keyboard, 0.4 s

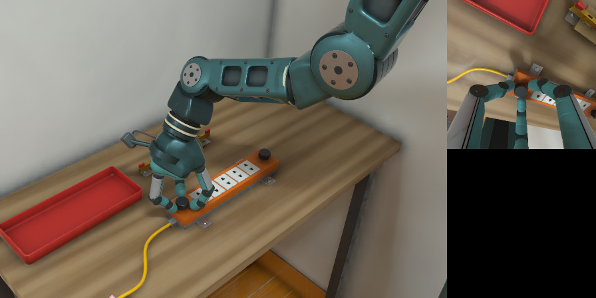R -38 685 735, 9 99 7, 76 -11 64, 29, tips 0 -23 152, 20 11 152, -20 11 152. Base. Camera 733, 3 61 79, 100 -5 0

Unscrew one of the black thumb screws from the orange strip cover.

> e42 thumb 0 -1 1
